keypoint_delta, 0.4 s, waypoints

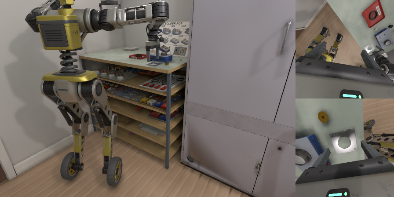R 31 264 1264, 0 100 0, -59 0 -80, 97. L -252 -10 1361, 0 100 0, 100 0 2, 110. Base. Camera 1156, -1 41 91, 100 3 0

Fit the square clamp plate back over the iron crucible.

R503530498499501501501501500 L500500500 B500500500
